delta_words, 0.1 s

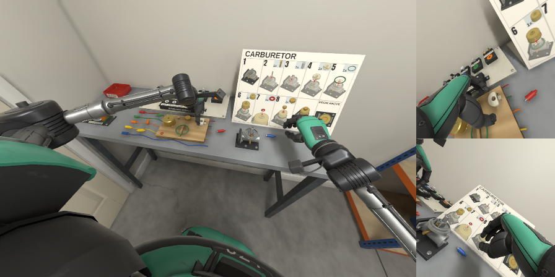R 267 361 335, -3 75 66, -5 -66 75, 8, tips 15 35 124, 21 58 125, 4 58 125, -12 59 122, -28 61 110. L -50 397 456, 0 100 2, -9 2 -100, 56, tips 15 -11 124, 23 -82 126, 6 -82 125, -10 -40 66, -22 -39 60. Base. Head 21 45. Camera 467, -3 77 64, 100 3 0

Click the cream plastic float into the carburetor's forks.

R right 0 open 1t500500500i500500500m500500500r500500500l500500500 L right 3 down 9 away 10 ccw 1t500500500i500500500m500500500r500500500l500500500 B500500500
